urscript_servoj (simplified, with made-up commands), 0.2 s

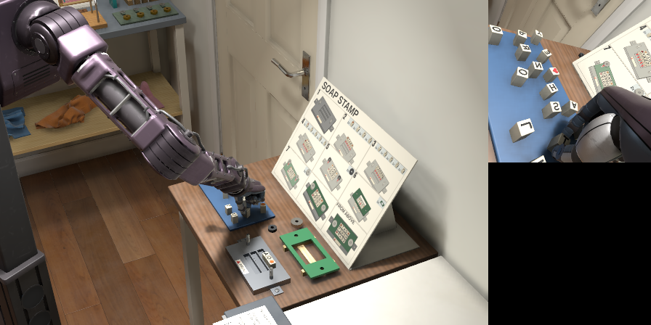R joints 2 58 -44 83 28 -15 35, 384 -350 34, 2 1 -100, 99 13 2, 4, tips 13 28 105, 13 52 106, 5 37 62, -8 34 55, -18 33 50. Torso joints 914. Base. Camera -658 -1270 1140, 61 54 -57, 65 -76 -3
servoj([0.0358, 1.0209, -0.7680, 1.4437, 0.4872, -0.2664, 0.6170])
rq_move(244)
set_thumb([0.013, 0.028, 0.105])
set_index([0.013, 0.052, 0.106])
set_middle([0.005, 0.037, 0.062])
set_ring([-0.008, 0.034, 0.055])
set_little([-0.018, 0.033, 0.050])
set_torso([0.914])
set_base([0.000, 0.000, 0.0000])

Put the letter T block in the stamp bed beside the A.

servoj([0.0360, 1.0206, -0.7684, 1.4428, 0.4875, -0.2661, 0.6166])
rq_move(255)
set_thumb([0.014, 0.039, 0.101])
set_index([0.015, 0.042, 0.102])
set_middle([0.005, 0.037, 0.059])
set_ring([-0.008, 0.034, 0.053])
set_little([-0.018, 0.033, 0.048])
set_base([0.000, 0.000, 0.0002])
